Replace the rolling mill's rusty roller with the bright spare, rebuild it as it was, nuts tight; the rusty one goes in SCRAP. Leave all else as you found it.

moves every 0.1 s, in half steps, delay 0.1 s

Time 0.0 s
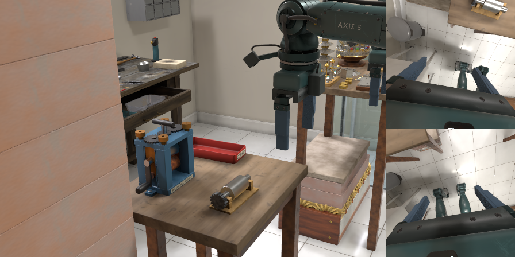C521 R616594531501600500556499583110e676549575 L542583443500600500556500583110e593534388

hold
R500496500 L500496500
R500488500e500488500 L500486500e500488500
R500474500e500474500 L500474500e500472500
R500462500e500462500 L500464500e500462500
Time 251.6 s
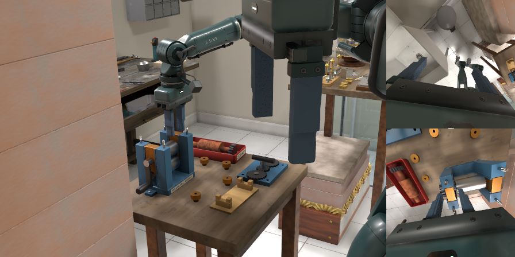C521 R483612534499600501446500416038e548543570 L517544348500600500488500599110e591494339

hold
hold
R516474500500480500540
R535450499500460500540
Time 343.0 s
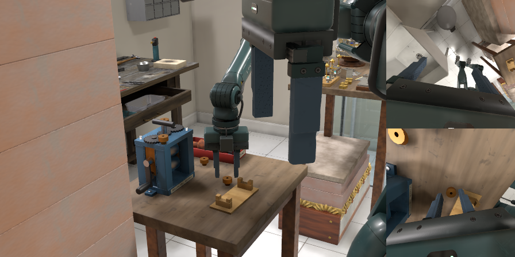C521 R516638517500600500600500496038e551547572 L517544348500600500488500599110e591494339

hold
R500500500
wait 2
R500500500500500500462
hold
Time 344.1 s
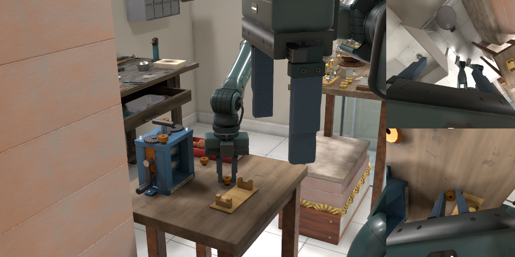C521 R516641517500600500600500496024e551548572 L517544348500600500488500599110e591494339

R500460500e507480507
R494434499500496500500e510468512
R482416499500490500500
R467408501500474498500
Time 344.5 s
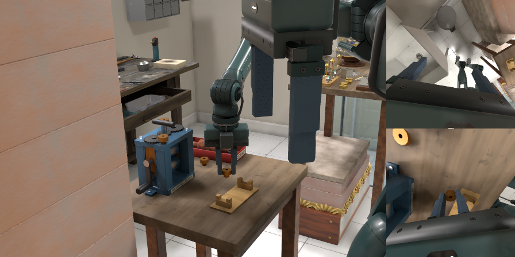C521 R515633517499600500600501497024e552544573 L517544348500600500488500599110e591494339

R454410499500450498500
R443414500500434500500
R439416499500428500500
R435420501500426500500
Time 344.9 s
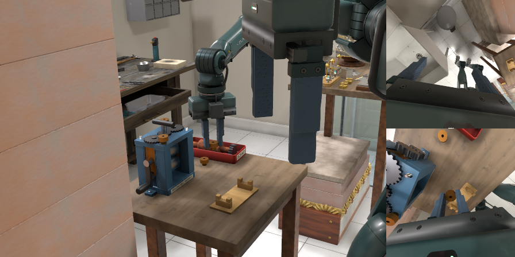C521 R506613517500600500595500531024e552537573 L517544348500600500488500599110e591494339

R431424500500426500500e473470474
R423434501500428500500e463472462
R413452500502428502500e458482456
R403468500500428502500
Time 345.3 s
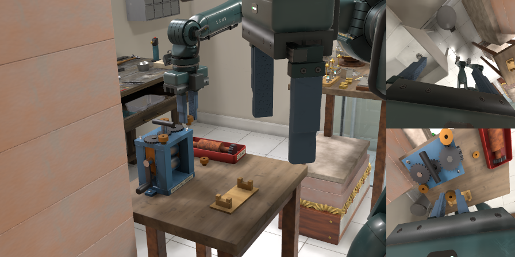C521 R490596517501600500564500577024e546531567 L517544348500600500488500599110e591494339

R401486502500428500500
R405508503502430502500
R421532501502434502500
R445546502502444502500
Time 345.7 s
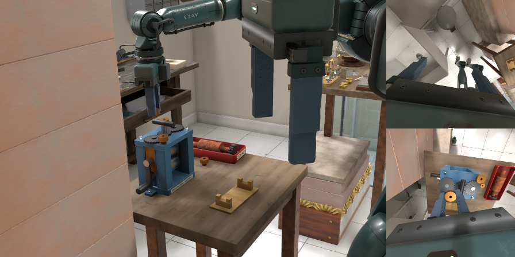C521 R469593517501600500515500599024e534532553 L517544348500600500488500599110e591494339

R473552502502456502500
R494540501500470502500
R500518500
hold
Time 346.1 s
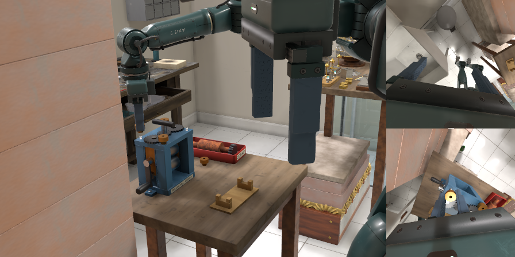C521 R461602517500600500483500599024e530537547 L517544348500600500488500599110e591494339

hold
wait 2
R500502502
hold
R500506500
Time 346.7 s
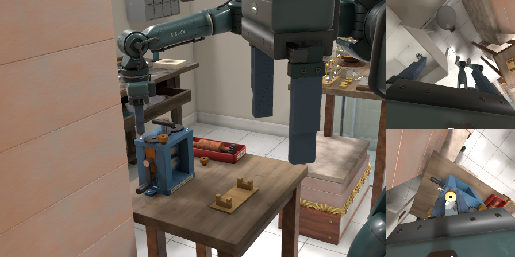C521 R461603517500600500481500598024e530538547 L517544348500600500488500599110e591494339

R500510500
R500512500
R500512500
hold
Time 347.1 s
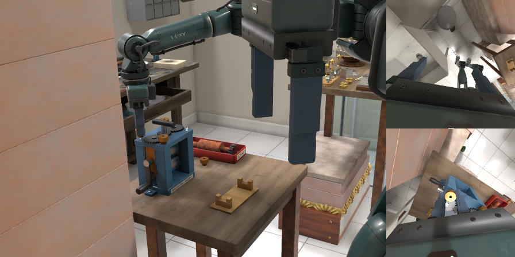C521 R461605517500600500481500598024e530539547 L517544348500600500488500599110e591494339

hold
hold
R500502500500546500500
R500502500500590500500
R500502500500606500500e498494498
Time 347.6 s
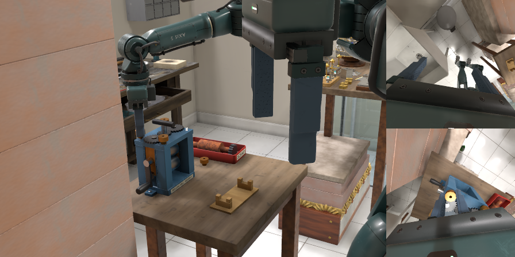C521 R461605517500600500494500600024e530539546 L517544348500600500488500599110e591494339

R500502500498608498500
R500502500498608500500
R500502500500608500500
R500502500498608500500
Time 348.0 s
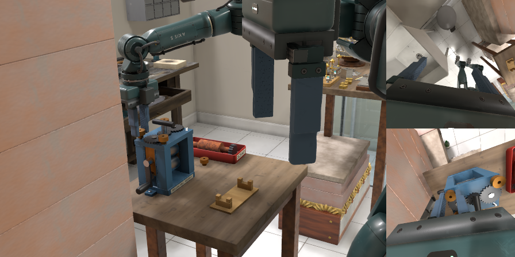C521 R461605517500600500561500579024e530538546 L517544347500600500488500599110e591494339

R500502500498608500500e498490498
R500502500498608498500
R500502500498608500500
R500502500500608500500
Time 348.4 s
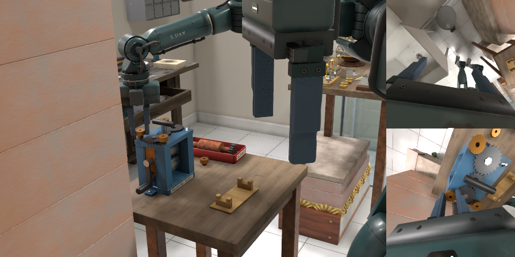C521 R461606517500600500600500498024e530536546 L517544347500600500488500599110e591494339

R500502500498608498500
R500502500498608500500
R500502500500608500500
R500502500498608498500
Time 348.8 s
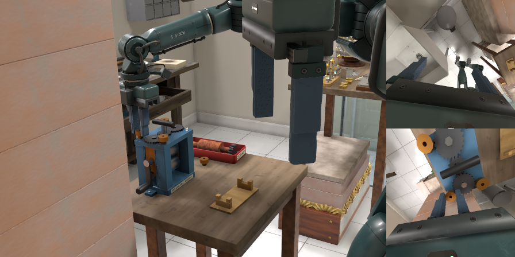C521 R461606517499600500567500425024e530536546 L517544347500600500488500599110e591494339

R500502500498606498500
R500502500498608500500
R500502500498608500500e497488495
R500500500498608498500
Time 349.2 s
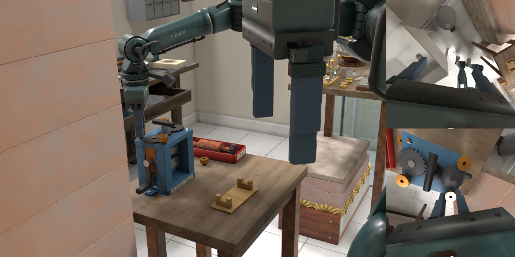C521 R461606517500600500501500400024e530535546 L517544347500600500488500599110e591494339

R500500500498608498500
R500500500498608500500
R500500500500608500500
R500500500498608500500
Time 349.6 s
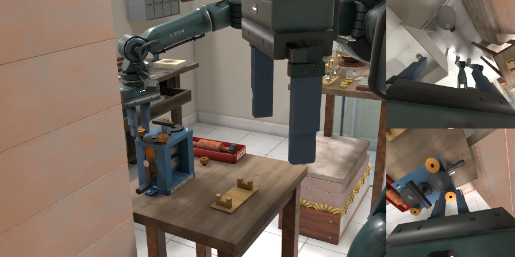C521 R461606517500600500427500431024e529533545 L517544348500600500488500599110e591494339

R500500500498608500500
R500500500498608500500
R500500500498606500500
R500500500498608498500
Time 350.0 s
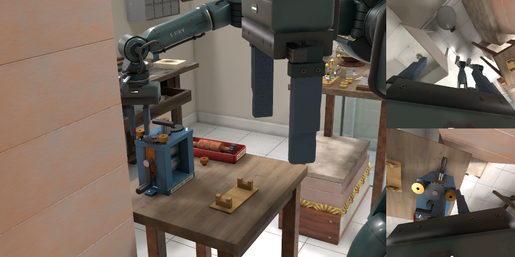C521 R461606517500600500400500507024e529532545 L517544348500600500488500599110e591494339

R500500500498602498500
R500500500498562500500
hold
hold
